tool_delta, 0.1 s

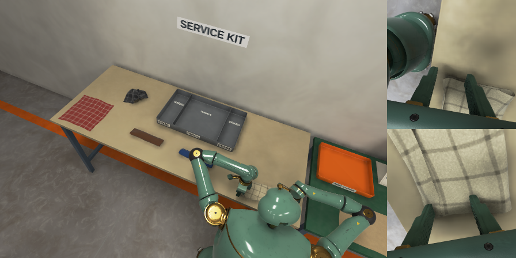R 626 1272 466, 0 100 -2, 45 2 89, 54. L 353 1239 527, -3 100 -6, 40 7 91, 42. Base. Camera 1287, 5 78 62, 100 -7 0

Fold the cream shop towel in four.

R499500503501500500501 L484523507496500500507 B500500500
